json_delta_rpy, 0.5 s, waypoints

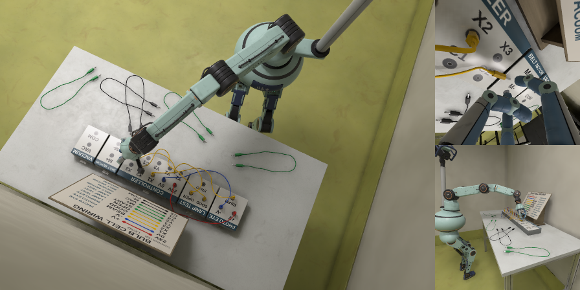R 487 -582 92, -3 -39 -92, -2 -92 39, 33, tips 0 28 102, 20 11 146, -20 11 147. Base. Camera 871 -331 1531, -31 8 -95, -9 99 11

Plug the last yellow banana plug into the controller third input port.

{"arm": {"position": {"x": 1.9, "y": 19.4, "z": 0.4}, "rotation": {"roll": -10.8, "pitch": 0.2, "yaw": -5.5}, "grip": 0.24, "thumb": {"thumb_x": 0.0, "thumb_y": 1.0, "thumb_z": 1.0}, "index": {"index_x": -0.1, "index_y": 0.0, "index_z": 0.0}, "middle": {"middle_x": 0.3, "middle_y": -0.4, "middle_z": -0.5}}, "base": {"forward": 0.0, "left": -0.1, "turn_left": 0.0}}
